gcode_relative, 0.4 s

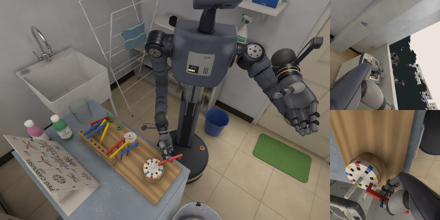R 451 -85 100, 89 45 -10, -9 -4 -99, 6, tips 14 35 124, 23 57 125, 6 57 125, -10 43 56, -22 41 51. L 515 247 656, 85 -52 4, -50 -80 34, 96, tips 15 12 123, 21 -106 124, 4 -106 125, -13 -107 122, -28 -104 102. Base. Camera 876 -25 1003, -64 -12 -76, -21 98 2

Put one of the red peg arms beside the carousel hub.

T1 G91 G1 X0.1 Y0.6 Z-2.1 A0.0 B0.0 C0.0 S0.0
